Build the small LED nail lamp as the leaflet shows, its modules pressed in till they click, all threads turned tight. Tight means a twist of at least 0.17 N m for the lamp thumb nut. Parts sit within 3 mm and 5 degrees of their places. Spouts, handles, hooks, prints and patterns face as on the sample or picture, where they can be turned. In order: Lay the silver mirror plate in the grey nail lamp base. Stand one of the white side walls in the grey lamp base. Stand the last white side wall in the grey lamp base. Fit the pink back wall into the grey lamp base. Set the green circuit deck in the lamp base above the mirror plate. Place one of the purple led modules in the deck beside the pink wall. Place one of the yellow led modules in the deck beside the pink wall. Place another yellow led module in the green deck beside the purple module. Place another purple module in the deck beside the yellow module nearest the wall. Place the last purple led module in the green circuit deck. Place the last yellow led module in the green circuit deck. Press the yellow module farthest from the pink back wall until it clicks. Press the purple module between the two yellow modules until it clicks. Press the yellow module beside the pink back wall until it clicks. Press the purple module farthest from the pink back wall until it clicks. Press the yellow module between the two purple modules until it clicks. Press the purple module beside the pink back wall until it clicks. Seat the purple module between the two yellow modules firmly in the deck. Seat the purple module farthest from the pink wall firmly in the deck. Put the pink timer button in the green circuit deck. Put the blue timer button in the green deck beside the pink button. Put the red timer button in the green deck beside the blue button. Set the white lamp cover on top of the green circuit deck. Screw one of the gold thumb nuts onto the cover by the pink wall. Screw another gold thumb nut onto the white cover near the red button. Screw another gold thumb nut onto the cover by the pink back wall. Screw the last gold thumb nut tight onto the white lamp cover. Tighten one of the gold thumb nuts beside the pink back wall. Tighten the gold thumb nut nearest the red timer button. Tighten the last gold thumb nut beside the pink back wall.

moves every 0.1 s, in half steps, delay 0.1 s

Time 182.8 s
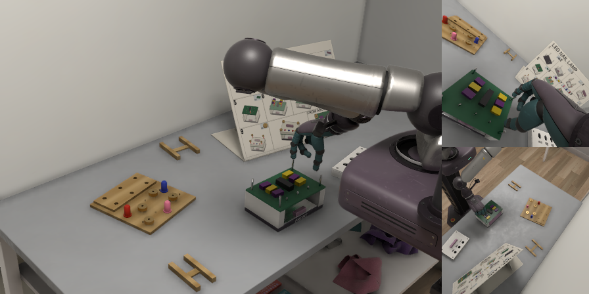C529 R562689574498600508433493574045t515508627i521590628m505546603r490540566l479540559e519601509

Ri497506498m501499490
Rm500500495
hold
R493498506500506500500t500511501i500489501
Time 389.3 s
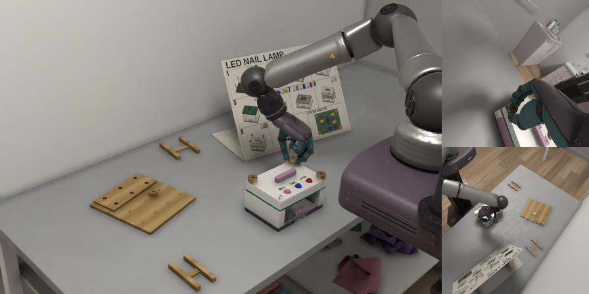C529 R555694587499600501599501484017t514530624i523562625m506562626r490543556l478542551e605602579

R502500498498652500500
R502498500498644500500t501510497i499495499m500494498
R500494498498604500500t500503499i500498499m500498499
R500492498498552500500t500499500i500501500m500501500
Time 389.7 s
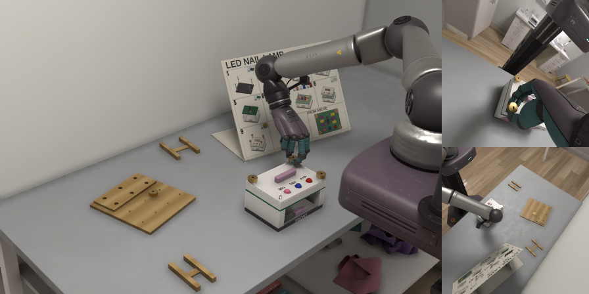C529 R555694587500600501546501411017t515530624i524563625m506562626r490543556l478542551e614609579

R500492498500478500500t500497500i500503500m500503500
R500492498500416500500t500496500i500505500m500505500
R500496498502376500500e426476507
R499498496500358500500i500501500m500504500r500499502l500499501
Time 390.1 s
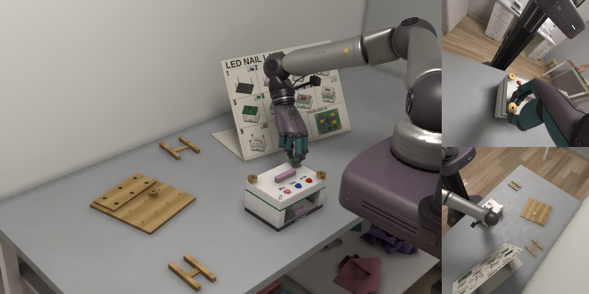C529 R555694587499600500540501408023t514527625i524566625m506565626r490543556l478542551e615608579

R499498496500352498500i500500501m500501499r500498504l500498504
R502496498502350498500t501500500r500498507l501498506e457458499
R502496498502350498500i500501500r500499504l501499503
R502498498502350498500l500500502
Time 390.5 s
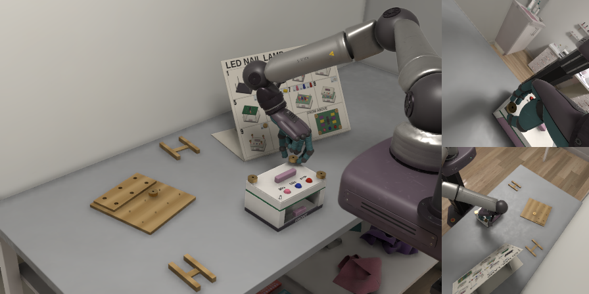C529 R555694587499600500594501465028t514525624i524567626m506568625r490541560l478540554e605603579

R500498498502350498500r500500502l500500502e507444493
R500498498502350498500
R502498498500350498500
R502498498500358498500t500506500i500495500m500496500r500499503l501499502e552440483
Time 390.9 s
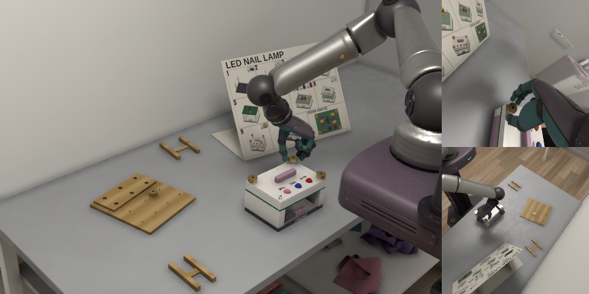C529 R555694587499600500593501536028t515525624i524568625m506568625r490541563l478540557e605594578

R501502496500396498500l501499502
R501506496i500495500m500496500
Rt500502499i500499500m501500500
R502504498500500502500t500506498i499498499m500498499r500500499l500500499
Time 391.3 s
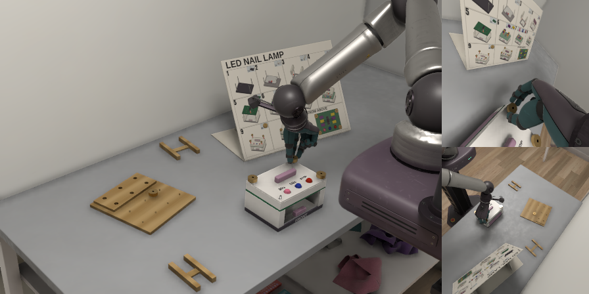C529 R555694587500600500544500590020t516529625i524564625m506564625r490540566l479539559e612586576

R500502500500544502500t500511496i499496498m500496498r500500497l500500497
R500500500500592502500t500513496i499494498m500495498l501500497e464542513
R500500500500626500500m500495498r500500497
R502500500500644500500t502512497r500500497l501501497e458568515
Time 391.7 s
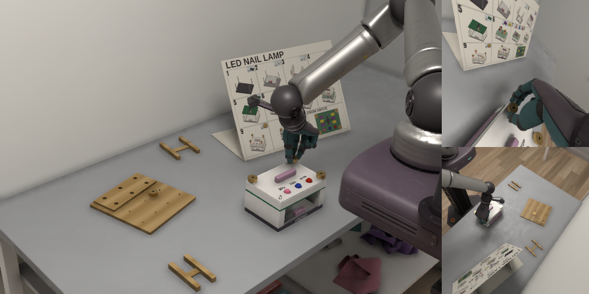C529 R555694587499600500558500581018t514530624i523563625m506564625r490540564l479539557e609589577

R502500498500648498500t504512497
R502500498498652498500m500494498r500500497
R502500498498652498500r500500497l500500498e493548506
R502498498498652500500e503532504
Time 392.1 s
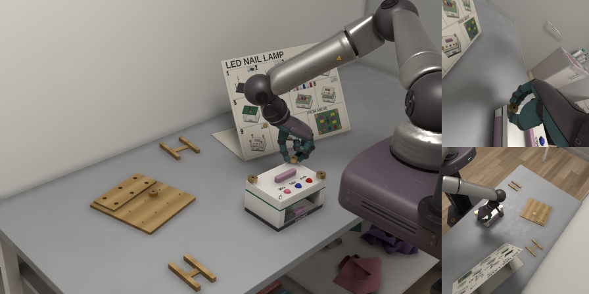C529 R555695588499600501599501515018t514531624i524562625m506564624r490540560l479540554e604599579

R502498498498652500500
R502498498500648500500m499495498r500501498l500501498
R502500498498636500500
R502500498498618500500
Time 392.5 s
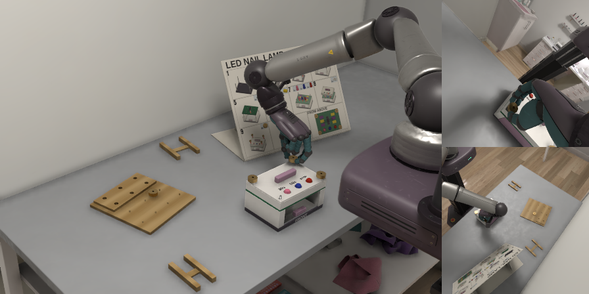C529 R555694587500600501583501445018t515531624i524563625m507564624r490540558l479540553e607604579

R502498498498594500500r499501499l500501499
R500498498500570500500
R500498498500542500500
Rt503512497r500502499
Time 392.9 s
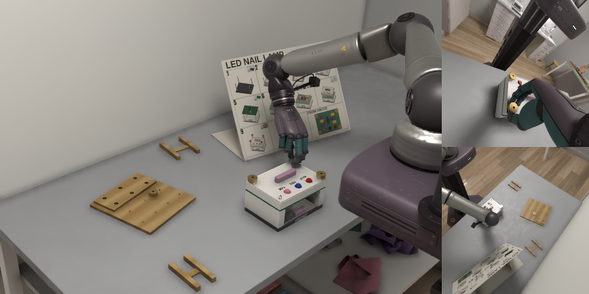C529 R555694588500600500530500405017t515531624i524563625m506564624r490542556l478541551e615606579

R500498498500508502500
hold
hold
R499500496500500500500
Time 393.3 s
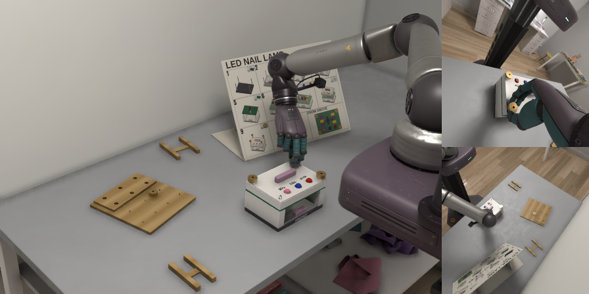C529 R555694588500600500521500402017t516531624i524563625m506564624r490543556l478541551e618606579

R499498496t501506498i499497499m500498499
R497494496t499500500i500499500m500500501
R497492496500476500500t500498500i500502500m500502500e484498501
R497492496500430500500t500498500i500503500m500503500e452496506
R499494496500388500500
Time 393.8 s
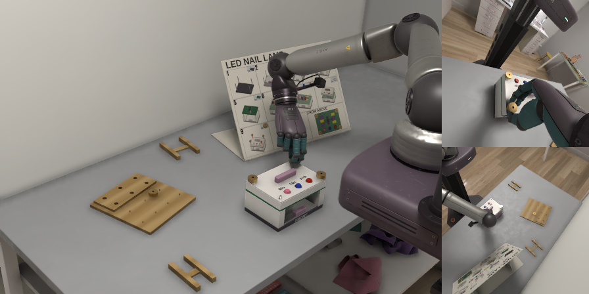C529 R555694587500600500523500403020t516529624i524564625m506564625r490543556l478541551e617606579

R500496498502364500500m500501500
R502498498502354498500
R502498498502352498500t499499500i500501500r500499502l500499501
R502498498502350498500t499498500m500501500r500498506l501498505e464456495
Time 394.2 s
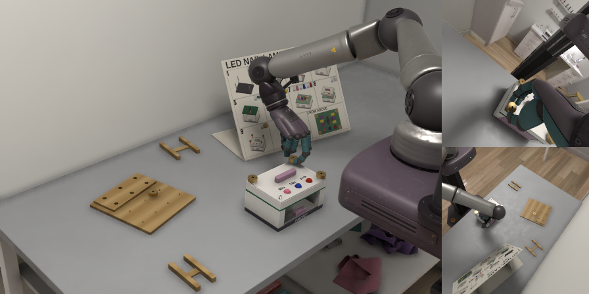C529 R555694587499600500572501430023t516528624i524566625m506566624r490543556l478541551e607603579

R502498498500350498500
R502498498500350498500r500499503l500499503
R502496498502350498500m501501500r500500502l500500502e512442489
R502498498502350500500m501501501r500500503
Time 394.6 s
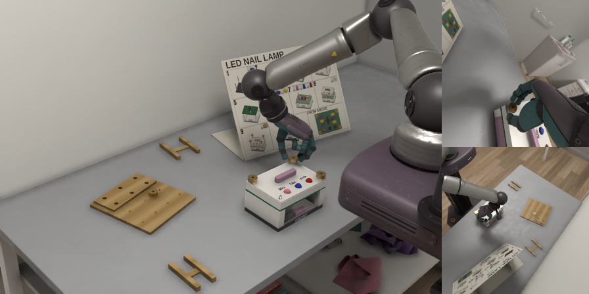C529 R555694587499600500599501516026t515526624i524567625m506567624r490541561l479539555e603595578

R502498498502350500500
R501500496500376498500t500504500i500496500m500496500r500499504l501500504e544450485
R501504496500420498500m500495500
R499506496i500496500m500495500
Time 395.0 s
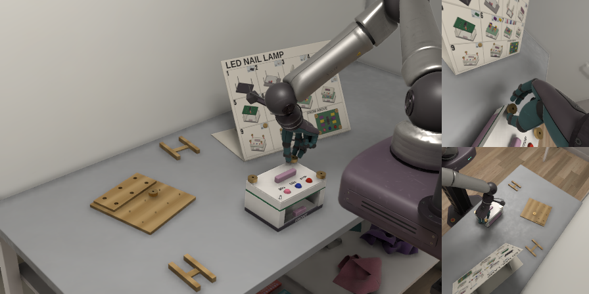C529 R555694587499600500556500583025t515527624i524567625m507567625r490541564l479539557e608585576

Rt500499500i500501500m500501500
R500502500500522502500t500504499i500499500m500499499r500500499l500500499
R500500500500568502500t500509498i499496499m499496498r500500497l500500497
R500500500500610502500t501512497i499494499m499494498e458552515
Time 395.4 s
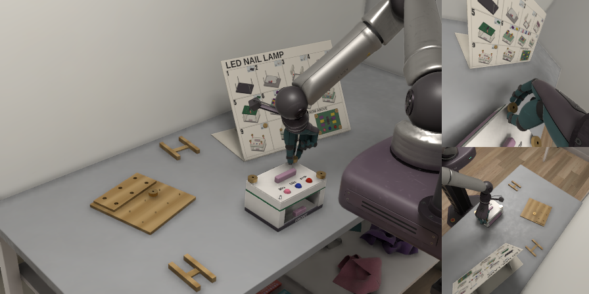C529 R555694587500600500544500590021t515529624i524565625m507565625r490540566l479539560e610584576

R500500500500636500500r500500497l501500497
R500500498500648498500t503513497i499495499m500494499r500500497l501501498
R502498498500650498500r500500497l501501498e480568512
R502498498498652498500m500494498r500500497l500500498
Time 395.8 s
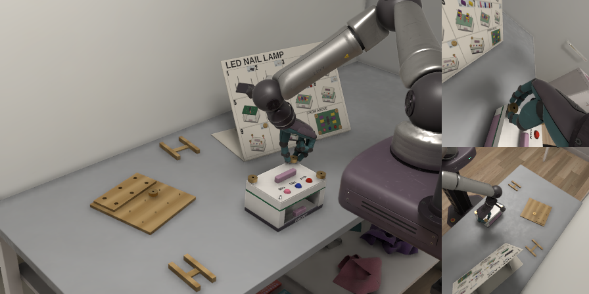C529 R555695588499600501589501545018t514530624i523562625m506563625r490540562l479540556e603592578

R502500498498652500500r500500497l500500498
R502500498498652500500l500500498
R502500498498652500500r500501497l500501498
R502498498498652500500
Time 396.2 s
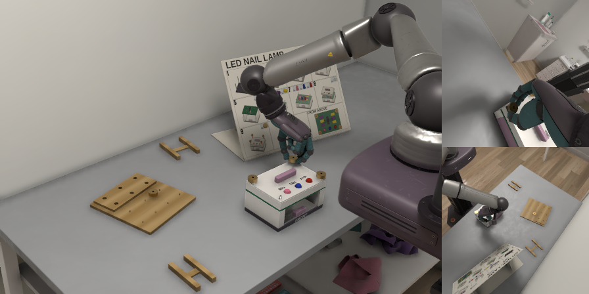C529 R555695587499600501593501464017t515531624i523563625m506563625r490540559l479540554e604602579

R502498498498652500500e581540496
R500496498498628500500t500506498i500497499m500497499
R500492498498582500500t499500500i500499500m500500501r500499501l500500501
R498492498498514500500t500498500i500502500m500502500
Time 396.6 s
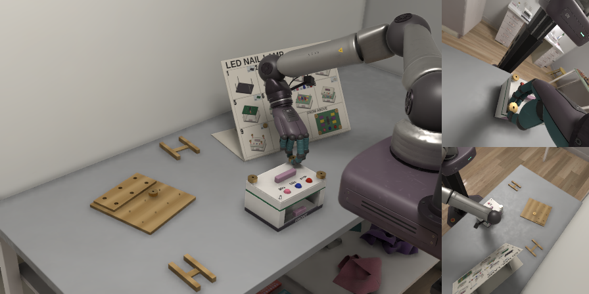C529 R555695587500600501537501407017t515530624i523563625m506563625r490541557l479541552e615607579

R497492496500444500500t500497500i500504500m500504500
R497496496500392500500m500503499
R499496496502366500500
R502498498502354500500t500499500i500502500r500500503l501499502
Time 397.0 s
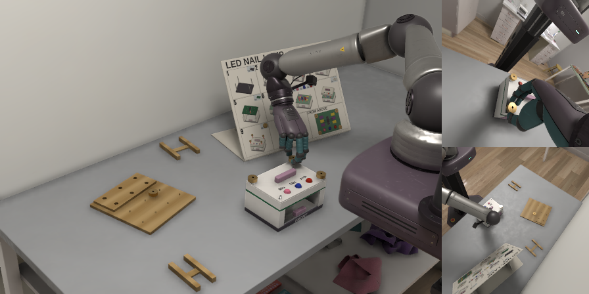C529 R555694587500600500540500408023t515528624i524566625m506566625r491540558l478541553e613607579

R502498498502352500500t500499500i500501500r500500504l500499504e451458498
R502496498500350498500r500499503
R502496498500350498500r500500502l500500503e480452494
R502498498502350498500r500500502
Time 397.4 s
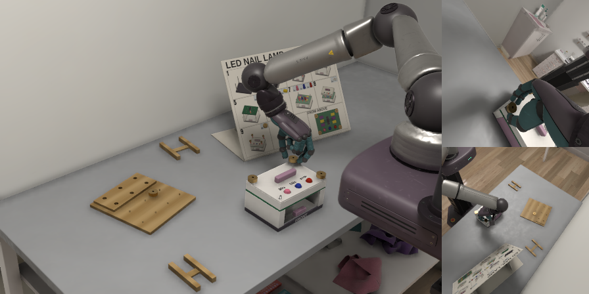C529 R555694587499600501594501465026t515527624i524568625m506567625r491540561l479540556e604600579

R502498498502350498500m500501500r500500502l500500502e510444490
R502498498502350498500r500500502
R502498498502350498500e546438485
R501500496500374498500t500504500i500495500m500496500r499501502l501499501
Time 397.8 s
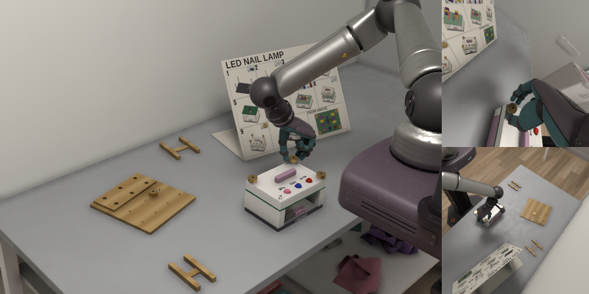C529 R555694587499600500589501546026t515526624i524568625m506568625r491539564l478540558e605591578

R501504494500420500500
R501506496500462500500t500504500i500495500
Rt500499500i500499500
R500502500500522500500t500504499i499497499l500500499
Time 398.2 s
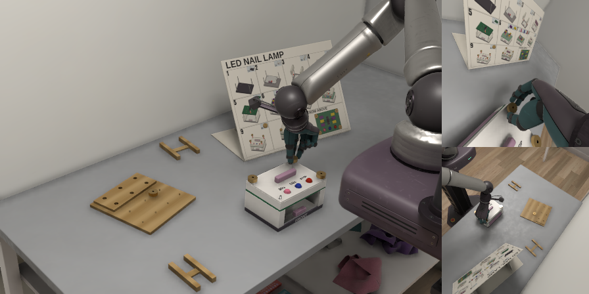C529 R555694587500600500543500590021t515529624i524564626m506565625r490540566l479539560e610585576

R500500500500568502500t501510497i499495498m500497499r500500497l500500497e469536510
R498500500500610502500t501514496i499493498m500495498l501500497
R500500500500636500500r500500497
R502500498500646500500t503512497m500495498r500500497l501501497e464566513
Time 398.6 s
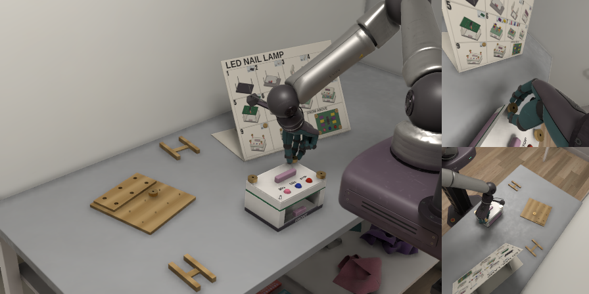C529 R555695587499600500565500576018t514530624i524562625m506564625r490540564l479539557e607588577

R502498498498650498500t504512497
R502498498498652500500t505512497r500500497
R502498498498652500500r500501497l500500498e512564508
R502500498498652500500
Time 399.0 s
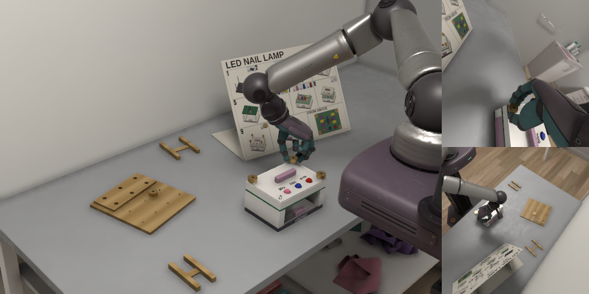C529 R555695588499600501600501505017t513530624i524562625m506564624r490540561l479540555e603598579

R502500498498652500500r500501497l500500498
R502498498498642500500
R502498498498626500500
R502498498498604500500r500501499l500501499
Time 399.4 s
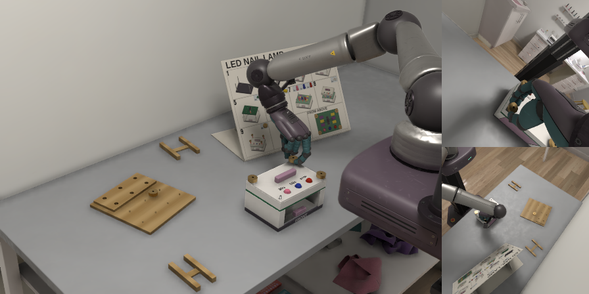C529 R555695587499600501570501429017t515530624i524562625m506563624r490541557l479540552e609606579

R500498498498582500500
R500498498498556500500
R500498498500532500500r500501499l500501499
hold
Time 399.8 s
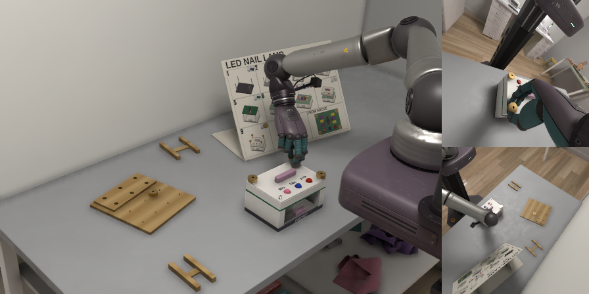C529 R555695587500600500527500404017t515530624i524562625m506563624r490542557l478541551e617608579

hold
hold
hold
R500496498t502509498i499495499m500497499
R500492498500492500500t501503500i500498500m500499500
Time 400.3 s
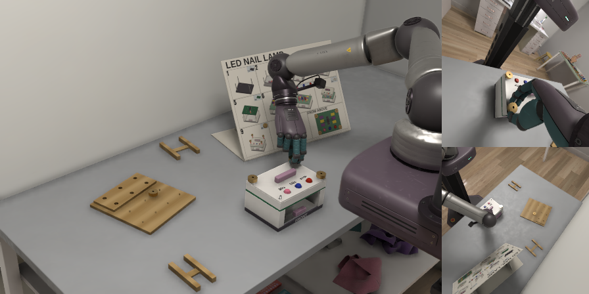C529 R555695587500600500521500402018t515530624i524563625m506563624r490542556l478542551e618609578

R499492496500454500500t500499500i500501500m500501500e470498504
R499494496500410500500t500497500i500503500m500503500
R499494496500374500500
R499496496500358500500
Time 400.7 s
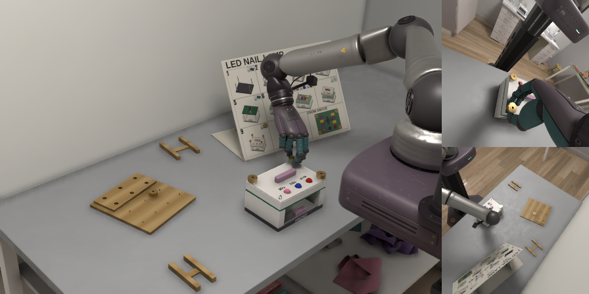C529 R555694587499600500548500412022t515528624i524565626m506565625r490542556l478542551e615608579

R502496498502352500500i500502500r500499502l500499502
R502498498502350498500t500499500m500501500r500499504l500499503e454454497
R502498498502350498500r500497505l501498506
R502498498502350498500r500499506l500499504e491450494
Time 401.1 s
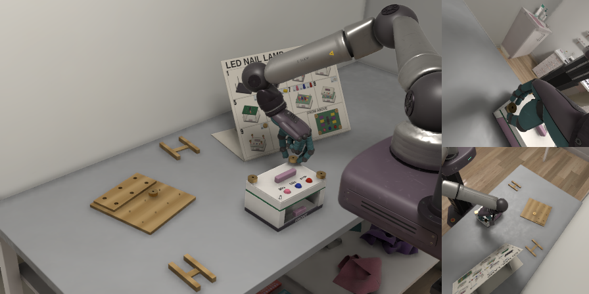C529 R555694587499600500597501475025t515527624i524567626m506567625r490541559l478541553e605602579

R502498498502350498500m500501501
R502496498502350498500r500501503l500500502
R502498498502350498500r500500502e536438487
R502498498500358498500t500504500i500494500m500495500r500500503l501499503
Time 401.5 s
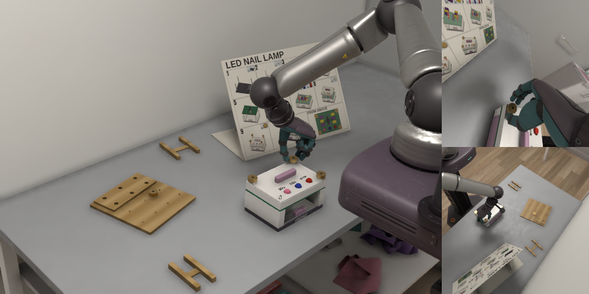C529 R555694587499600501584500555026t515526624i524567626m506568626r490541564l478540557e605593578

R501502496500396498500
R501506496500440500500m500494500
Ri499499499m500500499r499500500
R500504498500500500500t500506498i499497498m500499498r500500498l500501498
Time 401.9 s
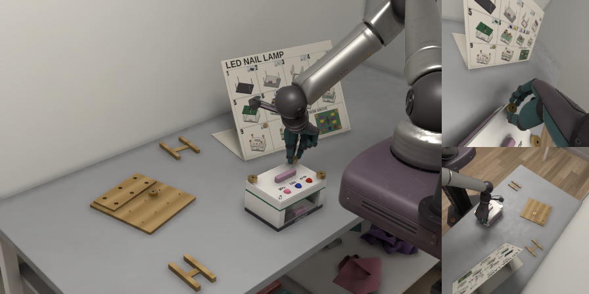C529 R555694587500600500543500590019t516529624i524563626m506563626r490540566l479539559e611585576

R500502498500546500500t500510497i499495498m500497498r500500497l501500497e479524508
R500500500500592500500t501511497i499494498m500496498r500500497l501500497
R500500500500628500500t501511497i499493498m500495498r500500497l501501497e458564517
R500500500500642500500m500495499r500500497l501500498
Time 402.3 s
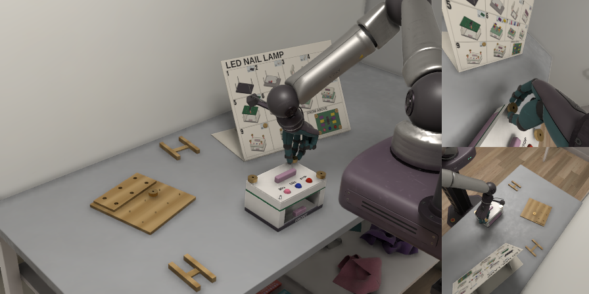C529 R555695587499600500565500576018t514530624i524562625m506563624r490540563l479539557e608588577

R502500498500648500500t503512497r500500497l500500498
R502498498500650500500i499495499r500500497l500500498e486564509
R502500498498652500500t504512497l500500498
R502500498498652500500r500501497l500501498
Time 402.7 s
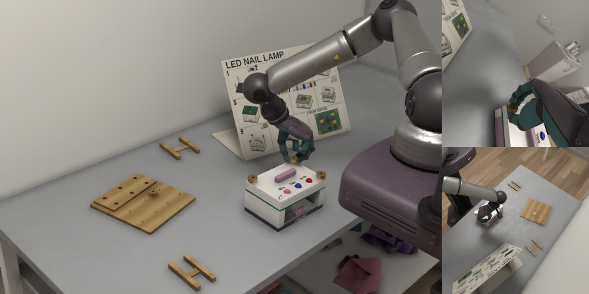C529 R555695587499600501600501505017t514530624i524562625m506563625r490540560l479540554e604598579

R502500498498652500500
R502500498498652500500e553552501
R502500498498652500500i499494498r499501498l500501499
R502498498498644500500t502509498i499495499m500497499r500501499
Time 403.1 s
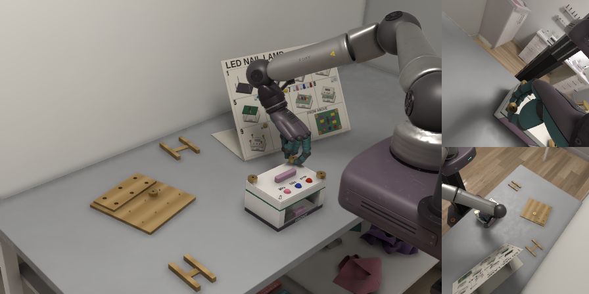C529 R555695587500600501571501429017t515530624i524562625m506563625r490541558l479540552e608606579

R500496498498606500500t500503500i500498500m500499500r500501500
R500492498498552500500t500499500i500501500m500501500r500499501l500499501
R500492498500480500500t500497500i500504500m500503500r500499501
R500494498500418502500m500503500
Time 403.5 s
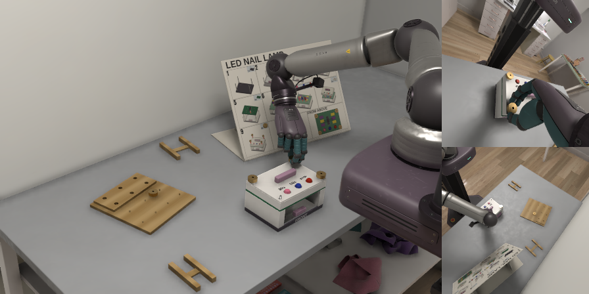C529 R555694587500600500525500403020t515528624i524563625m506563625r490541557l478541552e618610579

R500496498500376500500m500503500
R500498498500358500500i500503500m500502500r500500502l501500502e427470504
R500498498502352498500m500502500r500499504l501499504
R500496498502350498500l500499503
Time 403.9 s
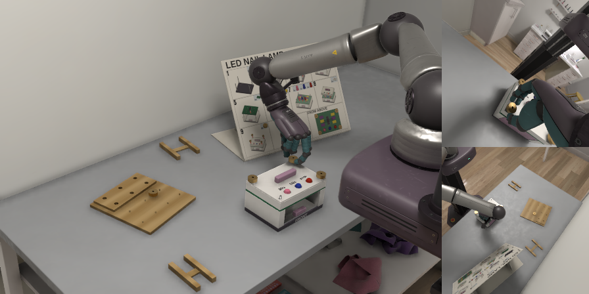C529 R555694587499600500571501430025t515526624i524566625m506567625r490541558l478540553e609606579

R502496498502350498500r500498503e471452496
R502496498502350498500r500500502l500500502
R502498498500350498500r500500502
R502498498500350498500r500500502e522440489
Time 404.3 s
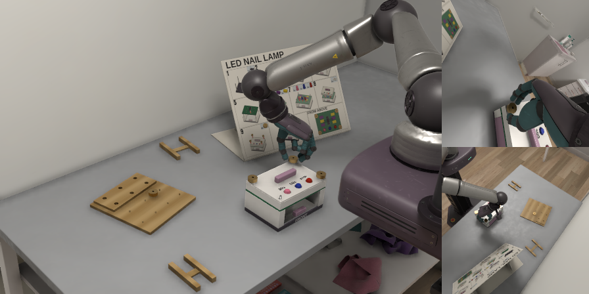C529 R555694587499600501600501506026t515526624i524568625m506568625r490539563l478539556e604599579

R502498498500350498500r500500502l500500502
R501498496500358500500t500504500i500495500m500495500r500501502l500500502e552442483
R501502494500396500500
R501506494t500504500i500495500
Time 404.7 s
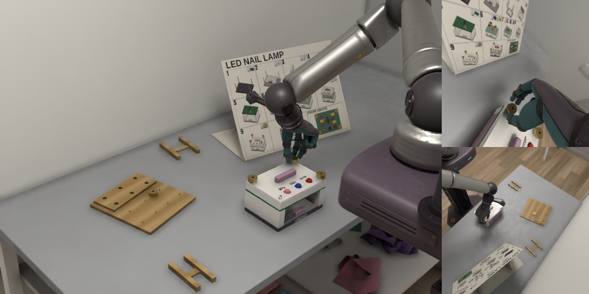C529 R555694587500600500556500583023t515528624i524566625m506566625r490540565l478539559e609589577

R502506498502476500500t500501500i499500500m500500499
R500504498500500500500t500506498i499498499m500498499r500500499l501500499
R500502500500544500500t501511497i499495498m500496498r500500497l501500497
R500500500500592502500t501512496i499494498e464546513
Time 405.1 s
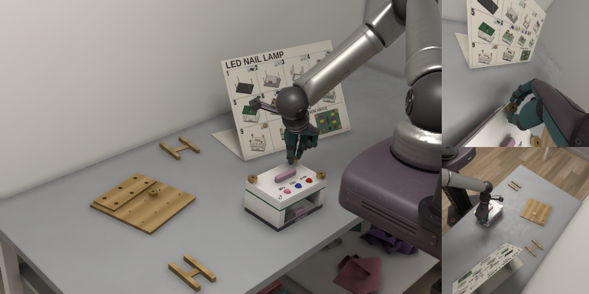C529 R555695587500600500543500590020t515529624i524564625m506564625r490540565l479539559e612586576

R498500500500626502500t501512496i499493498m500495498r500500497
R500500500500644500500t502512497i499495499r500500497l501500498
R502500498500650498500t503512497l501501498e472568512
R502498498498652498500t504512497r499500497l500500498
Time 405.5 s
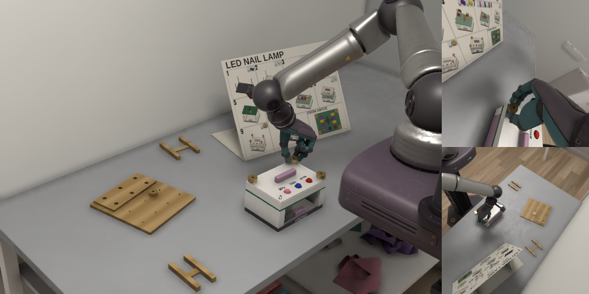C529 R555695587499600501590501545018t513530624i524562625m506563624r491540561l479539556e606594578

R502500498498652500500r499500497l500500498
R502500498498652500500e519556504
R502500498498650500500t504512497r500501498l500501498
R502500498498648500500
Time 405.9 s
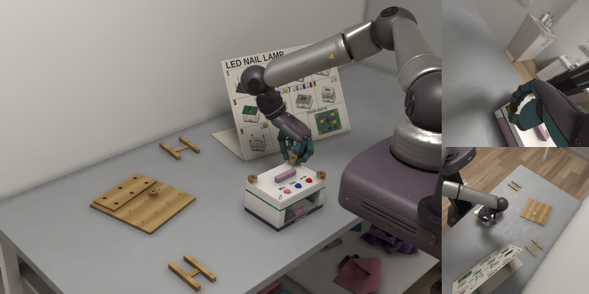C529 R555695587499600501596501473018t514530624i524563625m507563624r490540559l479540553e605603579

R502498498498636500500e559538498
R502498498498618500500i499494498m499495499r500501499l500501499
R502498498498594500500
R502500498498570500500
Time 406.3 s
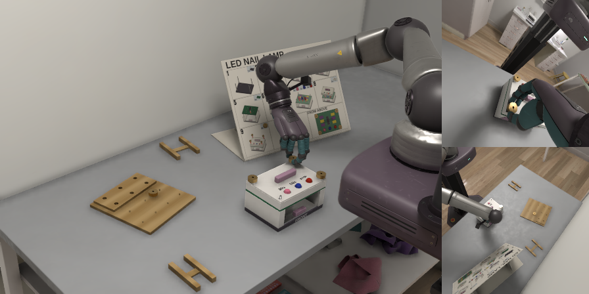C529 R555695587500600501545501411018t515530624i524563625m506563624r490541557l478541552e613609579

R500500498500544500500i499495499m500496499r500501499l500501499
hold
hold
hold
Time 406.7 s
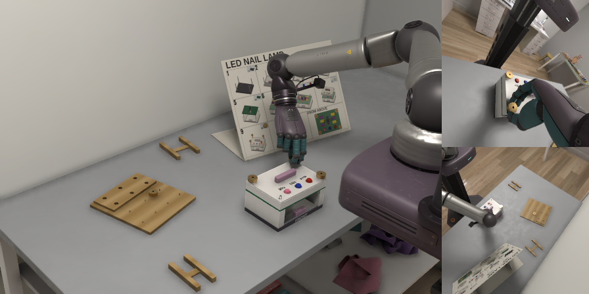C529 R555695587500600500522500402018t515530624i524563625m506563625r490542556l478542551e619611578

R502500498
hold
R502498498t501506498i499497499m500498499
R500494498t501500500i500501500m500499500
R499492496500476500500t500498500i500502500m500502500
R499492496500432500500t500497500i500504500m500504500e455492507
